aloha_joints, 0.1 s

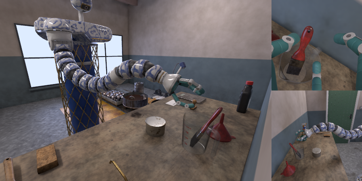R joints 2 20 -13 16 -12 -19 92, 1101 30 247, 90 23 -37, 21 -97 -9, 67, tips 0 -42 147, 36 21 147, -36 21 147. Torso joints 582. Camera 1288 -484 419, -70 65 -29, 68 73 1
[0.037, 0.344, -0.222, 0.284, -0.205, -0.332, 1.602, 0.47, 0.000, -0.042, 0.147, 0.036, 0.021, 0.147, -0.036, 0.021, 0.147, 0.582]

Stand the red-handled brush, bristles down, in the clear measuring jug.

[0.027, 0.335, -0.227, 0.313, -0.217, -0.362, 1.581, 0.47, 0.000, -0.042, 0.147, 0.036, 0.021, 0.147, -0.036, 0.021, 0.146, 0.582]
